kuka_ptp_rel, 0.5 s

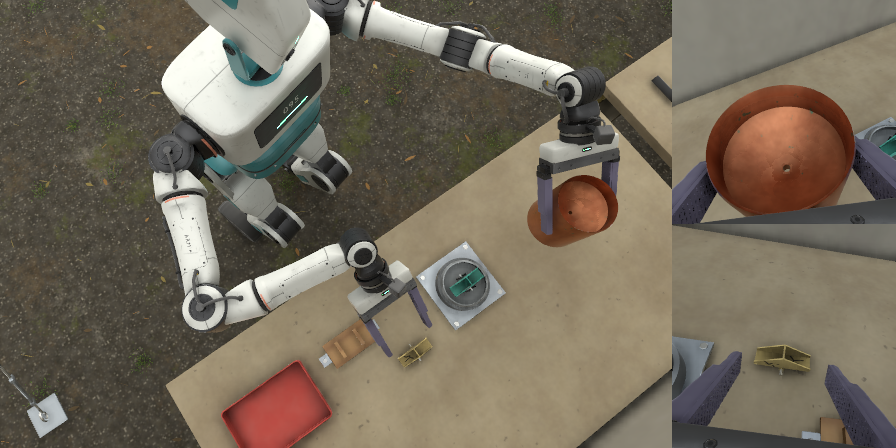R joints 91 37 -85 103 -136 87 80, 638 -197 911, 73 -19 -66, -26 -97 0, 96. L joints 85 24 -36 58 -114 78 -14, 742 184 1049, 64 -45 -62, -58 -82 0, 115. Torso joints 221. Base. Camera 522 -301 1927, -15 19 -97, 76 65 0

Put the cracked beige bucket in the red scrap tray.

L: PTP_REL {A1 -2.14, A2 -4.50, A3 -2.06, A4 9.26, A5 -5.38, A6 0.40, A7 11.70}
L: GRIP(102.0)
